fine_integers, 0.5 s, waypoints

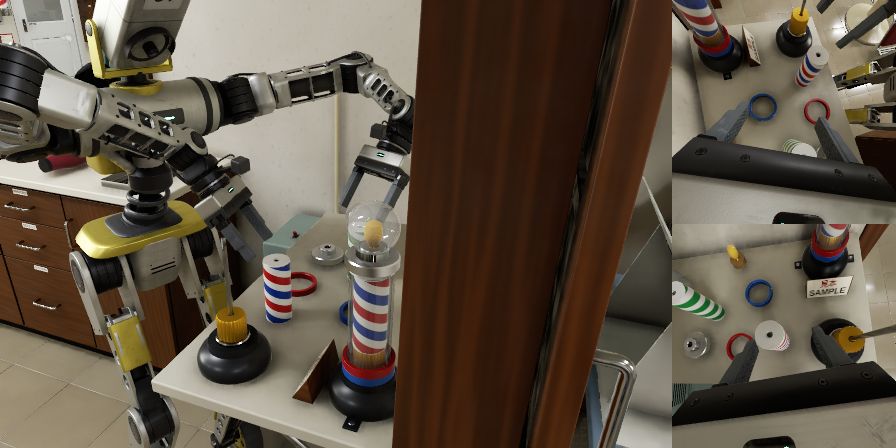R 377 48 977, 48 34 -81, 58 -81 1, 76. L 439 258 1008, 2 -61 -79, -100 -2 -1, 92. Base. Camera 1098 -396 1399, -68 60 -42, 66 75 0
37736,4774,97664,-26887,-8683,-8756,7600,43853,25846,100788,18601,-18333,6472,9200,0,0,0

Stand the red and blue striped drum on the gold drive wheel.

37629,8079,95371,-26962,-8773,-8496,7600,41972,43073,101356,19600,-17909,6356,9200,-4,6,1
